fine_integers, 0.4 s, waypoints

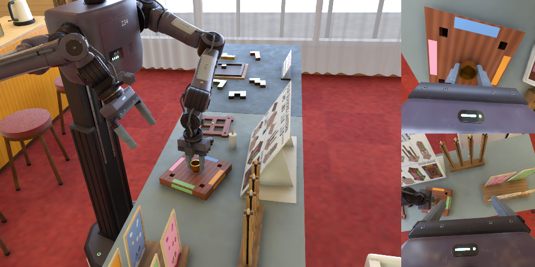R 420 -276 1154, 52 13 -84, 20 -98 -2, 110. L 417 -16 852, 0 1 -100, 99 11 0, 39. Base. Camera 1028 -928 1694, -45 71 -54, 86 50 -6
42048,-27574,115406,-29294,-2922,-8460,11000,41677,-1564,85245,-20992,-23334,-79,3943,0,0,0

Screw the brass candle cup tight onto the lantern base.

42029,-27631,115325,-29296,-2928,-8480,11000,41603,-1544,85269,-22184,-22191,-87,3547,15,-50,1
